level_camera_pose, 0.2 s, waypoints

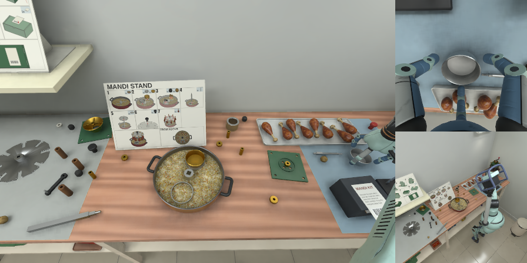R 680 626 428, 5 99 9, -87 0 49, 92, tips 0 -54 146, 47 27 146, -47 27 146. Base. Head -1 48. Camera 656, 0 74 67, 100 0 0
R670656357505599509413500549092t500500500i500500500m500500500 B500500500 E500500

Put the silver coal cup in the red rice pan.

R670658357505599509413500549093
